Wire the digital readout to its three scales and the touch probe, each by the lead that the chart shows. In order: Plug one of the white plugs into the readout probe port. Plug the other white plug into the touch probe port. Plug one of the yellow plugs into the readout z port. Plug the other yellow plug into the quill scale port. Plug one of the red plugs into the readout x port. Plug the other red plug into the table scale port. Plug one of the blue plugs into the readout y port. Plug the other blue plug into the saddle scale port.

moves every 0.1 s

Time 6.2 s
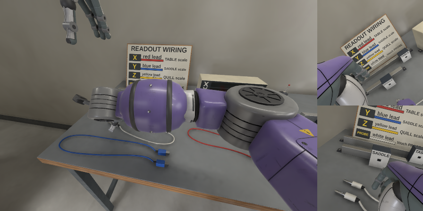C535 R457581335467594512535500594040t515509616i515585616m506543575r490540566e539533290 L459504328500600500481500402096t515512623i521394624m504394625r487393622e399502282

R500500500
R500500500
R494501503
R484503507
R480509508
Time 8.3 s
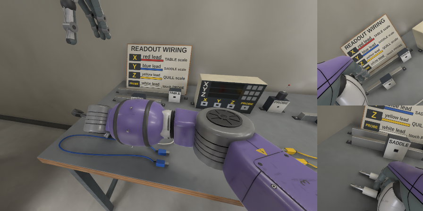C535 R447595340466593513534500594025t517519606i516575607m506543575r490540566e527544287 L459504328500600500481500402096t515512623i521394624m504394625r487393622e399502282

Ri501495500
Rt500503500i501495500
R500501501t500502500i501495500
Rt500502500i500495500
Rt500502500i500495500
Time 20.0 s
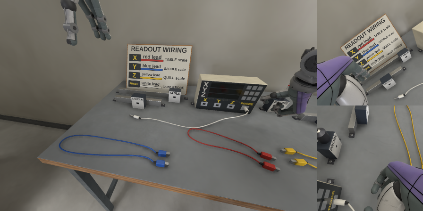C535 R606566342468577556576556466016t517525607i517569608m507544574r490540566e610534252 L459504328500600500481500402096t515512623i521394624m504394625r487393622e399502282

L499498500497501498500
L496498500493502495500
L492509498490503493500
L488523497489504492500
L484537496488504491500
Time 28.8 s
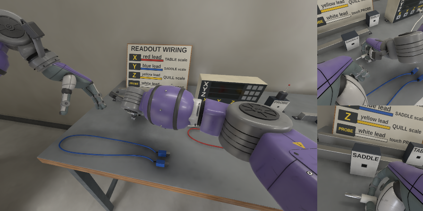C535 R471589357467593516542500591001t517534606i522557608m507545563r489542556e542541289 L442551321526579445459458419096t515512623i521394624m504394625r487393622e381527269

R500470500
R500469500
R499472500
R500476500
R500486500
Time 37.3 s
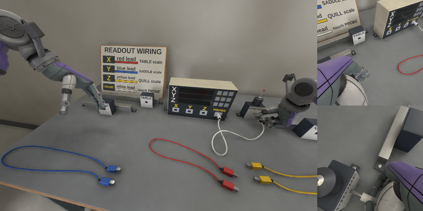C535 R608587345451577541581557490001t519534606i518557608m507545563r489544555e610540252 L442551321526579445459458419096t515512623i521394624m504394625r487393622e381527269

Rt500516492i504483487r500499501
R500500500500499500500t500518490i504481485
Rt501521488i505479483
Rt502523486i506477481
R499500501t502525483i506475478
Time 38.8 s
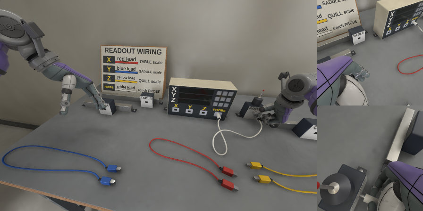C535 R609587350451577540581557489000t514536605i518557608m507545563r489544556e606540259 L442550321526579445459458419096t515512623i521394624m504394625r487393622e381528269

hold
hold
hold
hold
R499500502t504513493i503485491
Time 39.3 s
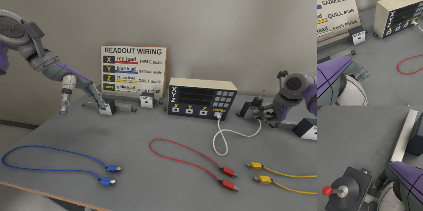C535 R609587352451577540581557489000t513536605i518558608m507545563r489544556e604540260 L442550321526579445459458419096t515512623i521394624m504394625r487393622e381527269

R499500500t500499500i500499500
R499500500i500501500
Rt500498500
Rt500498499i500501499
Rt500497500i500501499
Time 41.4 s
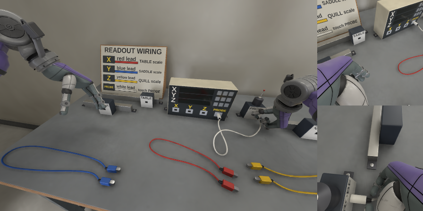C535 R609587346467576556575557467009t517530606i518563608m507544574r490540566e609541253 L442551321526579445459458419096t515512623i521394624m504394625r487393622e381527269

Rt500502500i500495500
Rt500502500i500495500
Rt500503500i501495500
Rt500504500i501495500
Rt500501500i501495500
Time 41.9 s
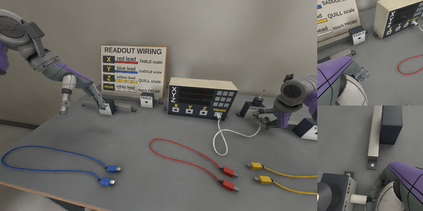C535 R609587346467576556575557467001t517533607i519556608m507544574r490540566e609541253 L442551321526579445459458419096t515512623i521394624m504394625r487393622e381527269

Rt500498500i500495500
Ri500495499
Rt500500499i500499499
R499500501t501504498i501497497m499500499
Rt501507497i501494496m500500497r500500497
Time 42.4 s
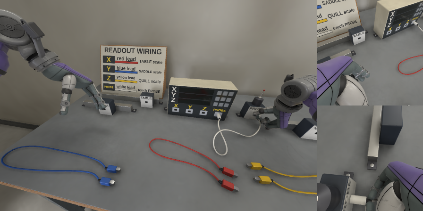C535 R609587346467576556575557467000t518534606i519553608m506544573r490540566e609541253 L442551321526579445459458419096t515512623i521394624m504394625r487393622e381527269

Rt501508497i502492496
R500500503499500500500i502492496m500500497
R501500505t501508496m500500497r501500497
R501499507t501508496i499492495m500500497
R501499509m500500497r500500497
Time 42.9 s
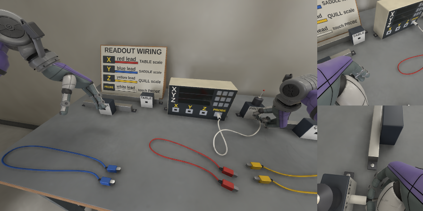C535 R609587347467577555575556466000t516535606i521552607m507544568r490540561e608541254 L442551321526579445459458419096t515512623i521394624m504394625r487393622e381527269

R501499510m500500497r500500497
R501499511m500500497
R501499513m500500497r500501498
R501499515
Rm500501498r500501499
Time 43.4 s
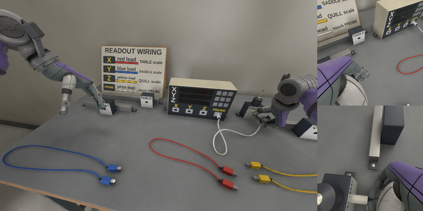C535 R609587348468577555575556465000t516536605i520553606m507544564r490541557e608541257 L442550321526579445459458419096t515512623i521394624m504394625r487393622e381528270

hold
R502499510r500501499
R501499506
R500499502
R500499499r500501499
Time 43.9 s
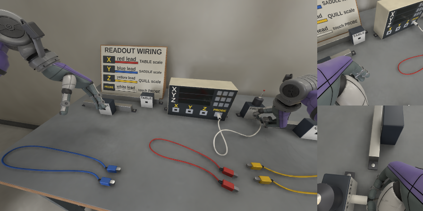C535 R609587347468577556575556466000t516536606i520553607m507545563r490542556e609541254 L442551321526579445459458419096t515512623i521394624m504394625r487393622e381527269

hold
R499500500
Rt502507497i500493497
hold
Rt502508496i501492496
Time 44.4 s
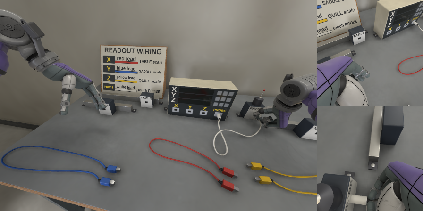C535 R609587346467577555575557466000t516535606i519552607m507545563r490543556e609541253 L442551321526579445459458419096t515512623i521394624m504394625r487393622e381527269

hold
Rt502506497i501495497m500500501r500500501
R500500500t502500499i499504499m500499505r500499505
Rt501493501i498513500m500499509r500498508
Rt501491500i498516500m500501507r500500507
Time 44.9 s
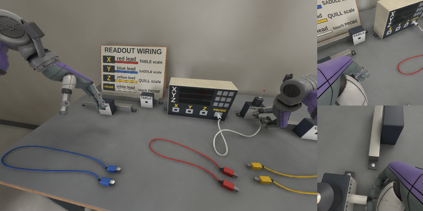C535 R609587346467577555575556466005t517532606i519560607m507544570r490541562e609541254 L442551321526579445459458419096t515512623i521394624m504394625r487393622e381527269

R501500500t501489501i498514501m500500506r500499505
Rt500495500i499506500r500499503
hold
Rt500501500i500499500
R502496498
R505490495
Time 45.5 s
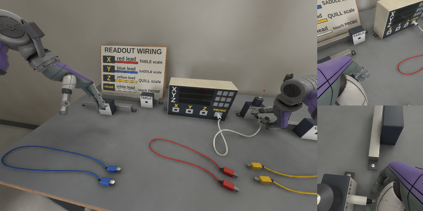C535 R609586346467577555575556466016t517525606i517569607m507544574r490540566e609540253 L442551321526579445459458419096t515512623i521394624m504394625r487393622e381527269

R507482491
R507476488
R505472484
R501469481
R498470479
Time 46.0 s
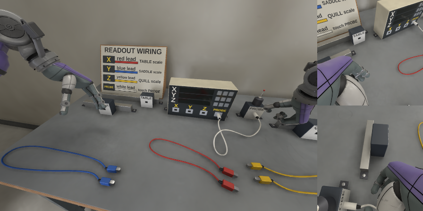C535 R612573339468577556575556466016t517525606i517568607m507544574r490540566e613536247 L442551321526579445459458419096t515512623i521394624m504394625r487393622e381527269

R496475478
R497485484
R498494493
hold
R500500501
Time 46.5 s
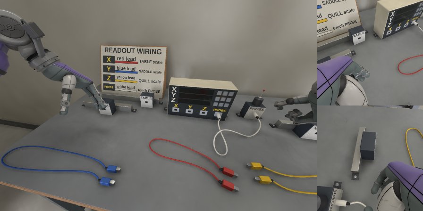C535 R611566332467577555575556466016t517525606i517568607m507544574r490540566e615533242 L442551321526579445459458419096t515512623i521394624m504394625r487393622e381527269

hold
B500500495
B499501484
B499502468
B498503453
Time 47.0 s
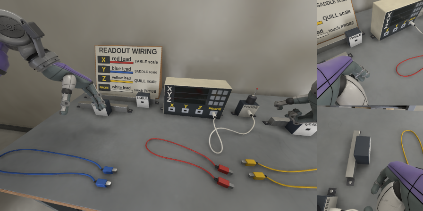C535 R611566332467577555575556466016t517525606i517568607m507544574r490540566e615533242 L442551321526579445459458419096t515512623i521394624m504394625r487393622e381527269

B498504441
B498504435
B498504430
B498504432
B498504437
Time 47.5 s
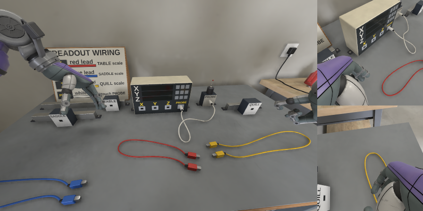C535 R611566332467577555575557466016t517525606i517568607m507544574r490540566e615533242 L442551321526579445459457419096t515512623i521394624m504394625r487393622e381527269

B498503444
B498502455
B499502470
B500501487
hold
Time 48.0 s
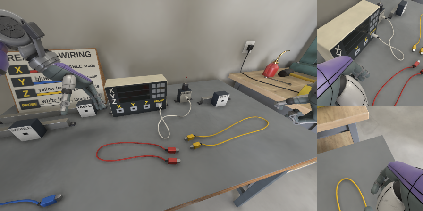C535 R611566332467576555575557467016t517525606i517568607m507544574r490540566e615533242 L442551321526579445459457419096t515512623i521394624m504394625r487393622e381527269

hold
hold
hold
hold
Rt500509505i504491503m499497491r500497493
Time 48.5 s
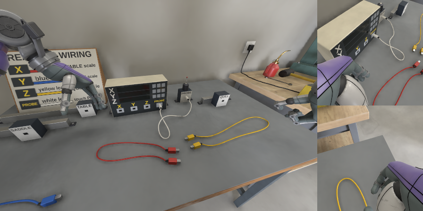C535 R611566332467577555575556466015t518526607i517568608m507544574r490540566e615533242 L442551321526579445459458419096t515512623i521394624m504394625r487393622e381527269

Rt501523503i504492503
Rt501525501i502498504m499497492r500498494
Rt501521500i500505505
Rt501510502i500506505
Rt500504504i500505505
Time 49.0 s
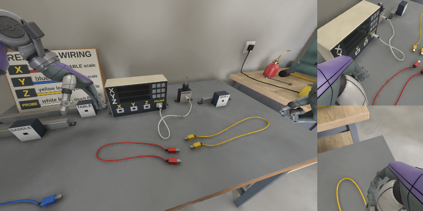C535 R611566332467577555575556466000t518553612i521567616m505540564r490537558e615533242 L442551321526579445459458419096t515512623i521394624m504394625r487393622e381527269

Rt500499505i500505504
Rt499497505i500505504
Rt499497505i500506504
Rt499497504i500506503
Rt499497503i500506503
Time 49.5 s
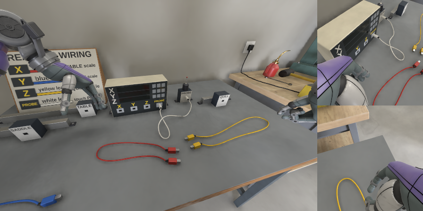C535 R611566332467577555575556466000t517550620i521576622m505540564r490537558e615533242 L442551321526579445459458419096t515512623i521394624m504394625r487393622e381527269

Rt499496503i500506503
R500500500500499500500t499496502i500506502
R500500500500496498500i500507502
R499500500500492497500
R497500500500488495500
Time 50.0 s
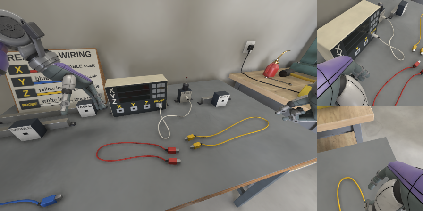C535 R610566332465578552580554473003t516545622i521587626m505540564r490537558e615533242 L442551321526579445459458419096t515512623i521394624m504394625r487393622e381527269

R495500499500485494500
R493500498501484494500
R491500498502483494500
R487501497502483494500
R484501496502483494500
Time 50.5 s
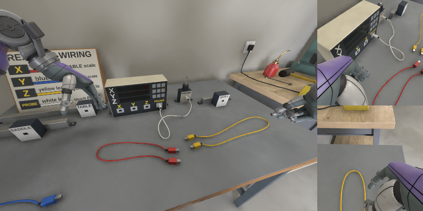C535 R605566331460581543590544501003t516545622i521587626m505540564r490537558e617534238 L442551321526579445459458419096t515512623i521394624m504394625r487393622e381527269

R482501496502482494500
R481501496503482494500
R480501495504483495500
R478501494504483495500
R476502493504483495500
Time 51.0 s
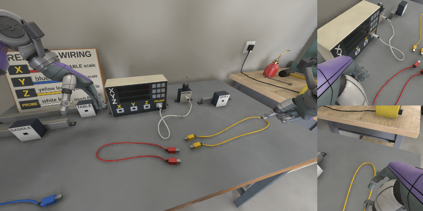C535 R594567328457583534589534531003t516545622i521587626m505540564r490537558e618535234 L442551321526579445459458419096t515512623i521394624m504394625r487393622e381527269

R476502494504483496500
R475502494505482496500
R474503493505482496500
R473503492505483496500
R473503493505483497500
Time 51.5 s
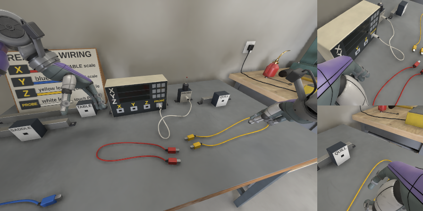C535 R579568323454584527575521563003t516545622i521587626m505540564r490537558e619536230 L442551321526579445459458419096t515512623i521394624m504394625r487393622e381527269

R473504493506482497500
R474504493506483497500
R474504493506483498500e501499495
R474504494506483499500
R475504494507482499500
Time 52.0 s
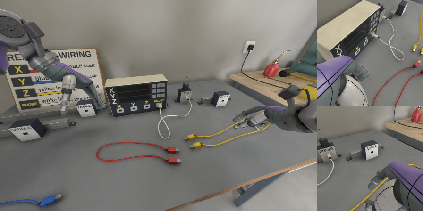C535 R566570320450584521554511584003t516545622i521587626m505540564r490537558e620536227 L442551321526579445459458419096t515512623i521394624m504394625r487393622e381527269

R476505493507482499500
R477505494507482499500
R479505495506483500500
R481506495506483501500
R483506495507483501500
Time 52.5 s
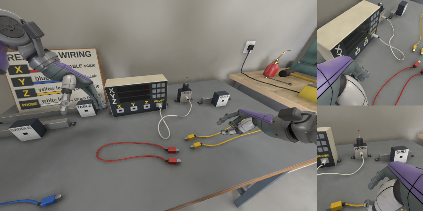C535 R552573316445582513520497598003t516545622i521587626m505540564r490537558e620538225 L442550321526579445459458419096t515512623i521394624m504394625r487393622e381527269

R484507496507483501500
R486507497506483502500
R489507498505484502500
R492506498505485502500
R494508498504489501500
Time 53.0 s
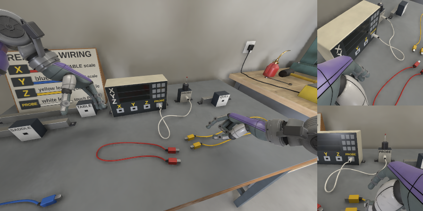C535 R546577314440580505491487599003t516545622i521587626m505540564r490537558e620541226 L442550321526579445459458419096t515512623i521394624m504394625r487393622e381527269

R496509499503493501500
R497505500502496501500
R499502500
hold
hold
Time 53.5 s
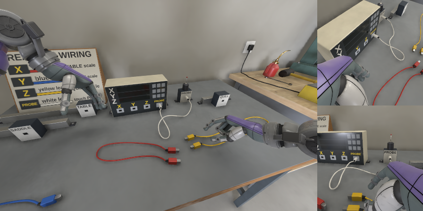C535 R545579314439579504486484598003t516545622i521587626m505540564r490537558e619542226 L442550321526579445459458419096t515512623i521394624m504394625r487393622e381527269

R490502496
R481505493
R480512493e498503507
R484518495
R491520497
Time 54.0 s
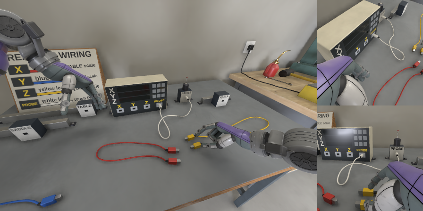C535 R537585311439579504486484598003t516545622i521587626m505540564r490537558e619544229 L442550321526579445459458419096t515512623i521394624m504394625r487393622e381527269

R495521498
R498517499
R500512500
R500506500
hold
R500502500t498499502
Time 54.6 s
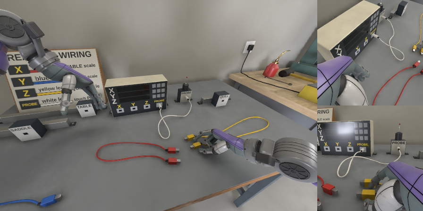C535 R536591311439579504486484598002t517546622i521587626m505540564r490537558e618547230 L442550321526579445459458419096t515512623i521394624m504394625r487393622e381527269

Rt497498502
Rt498498502i500493500
Rt499498500i501483500
Rt501509494i500484500
Rt501513491i500485500
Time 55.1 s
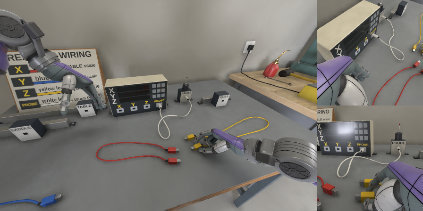C535 R536591311439579504486484598000t517547622i521576626m505540564r490537558e618547230 L442550321526579445459458419096t515512623i521394624m504394625r487393622e381527269

Rt501515489i499485499
Rt502516488i499483498
Rt503517489
Rt504519490i499483497
Rt505520492
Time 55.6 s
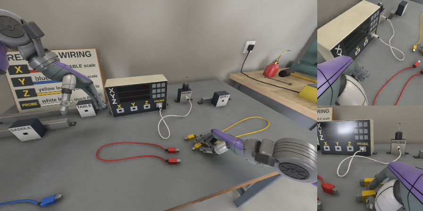C535 R536591311439579504486484598000t516552618i522574627m505540564r490537558e618547229 L442550321526579445459458419096t515512623i521394624m504394625r487393622e381527269

Rt506520493
Rt507520492
hold
hold
R499492500499501499500
